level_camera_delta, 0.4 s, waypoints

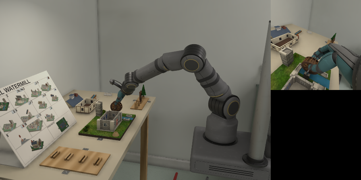R -90 469 1282, -48 86 14, 24 -2 97, 18, tips 13 22 104, 20 53 105, 6 52 106. Base. Camera 566, 0 30 95, 100 -1 0

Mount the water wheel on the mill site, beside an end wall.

R500524500500500500485t501511497i499495499m500494498 B500500500
